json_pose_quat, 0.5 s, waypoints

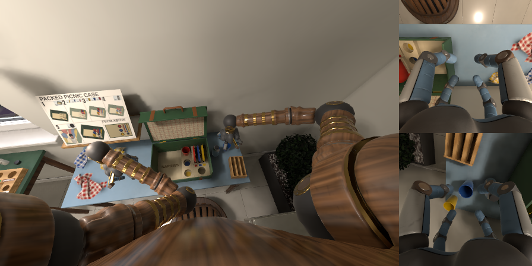R 554 -293 208, 7 -18 -98, 57 82 -11, 82, tips 0 -51 179, 51 0 179, 0 51 178, -50 0 179. L 389 374 298, 0 0 -100, -71 70 0, 65, tips 0 42 179, 42 0 179, 0 -42 179, -42 0 179. Base. Camera 105 -12 1083, 53 -7 -84, -13 -99 0
{"right": {"position": [0.554, -0.293, 0.208], "rotation": [0.058, 0.293, 0.951, -0.075], "gripper": 0.082, "thumb": [0.000, -0.051, 0.179], "index": [0.051, 0.000, 0.179], "middle": [0.000, 0.051, 0.178], "ring": [-0.050, 0.000, 0.179]}, "left": {"position": [0.389, 0.374, 0.298], "rotation": [0.000, -0.384, 0.923, 0.003], "gripper": 0.065, "thumb": [0.000, 0.042, 0.179], "index": [0.042, 0.000, 0.179], "middle": [0.000, -0.042, 0.179], "ring": [-0.042, 0.000, 0.179]}, "base": [0.000, 0.000, 0.000]}

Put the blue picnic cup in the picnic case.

{"right": {"position": [0.590, -0.308, 0.120], "rotation": [0.060, 0.294, 0.951, -0.076], "index": [0.050, 0.000, 0.179], "middle": [0.000, 0.050, 0.178]}, "left": {"position": [0.389, 0.375, 0.298], "rotation": [0.000, -0.384, 0.923, 0.002], "middle": [0.000, -0.043, 0.179], "ring": [-0.043, 0.000, 0.179]}}
